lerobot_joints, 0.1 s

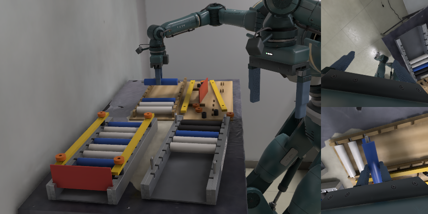R joints 96 74 -103 94 -89 82 41, 442 -439 117, 0 -1 -100, -35 -94 1, 28. L joints 134 83 -108 102 -79 115 -139, 355 458 310, -1 0 -100, 35 -94 0, 110. Torso joints 333. Base. Camera 708 1145 590, -15 -93 -35, -98 19 -6
{"right_j1.pos": 96.1, "right_j2.pos": 73.7, "right_j3.pos": -103.4, "right_j4.pos": 94.1, "right_j5.pos": -89.1, "right_j6.pos": 82.5, "right_j7.pos": 40.7, "right_grip.pos": 26, "left_j1.pos": 133.8, "left_j2.pos": 83.2, "left_j3.pos": -107.6, "left_j4.pos": 102.0, "left_j5.pos": -79.1, "left_j6.pos": 114.5, "left_j7.pos": -138.9, "left_grip.pos": 100, "t1.pos": 332.6, "forward.pos": 0.0, "left.pos": 0.0, "turn_left.pos": 0.0}

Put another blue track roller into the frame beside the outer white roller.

{"right_j1.pos": 99.1, "right_j2.pos": 69.8, "right_j3.pos": -104.3, "right_j4.pos": 99.7, "right_j5.pos": -87.8, "right_j6.pos": 84.2, "right_j7.pos": 50.2, "right_grip.pos": 20, "left_j1.pos": 133.9, "left_j2.pos": 83.1, "left_j3.pos": -107.5, "left_j4.pos": 101.9, "left_j5.pos": -79.0, "left_j6.pos": 114.7, "left_j7.pos": -138.8, "left_grip.pos": 100, "t1.pos": 330.9, "forward.pos": -0.2, "left.pos": 0.1, "turn_left.pos": 0.0}
